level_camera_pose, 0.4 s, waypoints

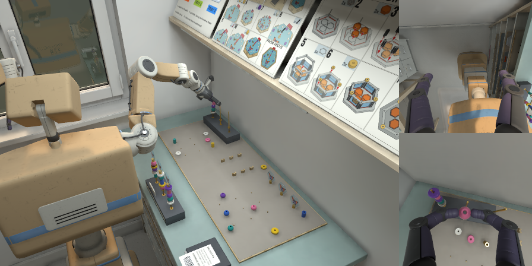R 44 812 1479, 52 76 38, 60 0 -80, 18, tips 0 -19 130, 0 16 131. L -733 681 1149, 0 100 0, 91 0 42, 126, tips 0 75 146, 0 -74 147. Base. Camera 1001, -3 56 83, 100 5 0
R511703620552576538560500420018t500500500i500500500 L317670537500600500591500542126t500500500i500500500 B500500500

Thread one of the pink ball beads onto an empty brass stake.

R514703621552576538560500420003t500503499i500497499
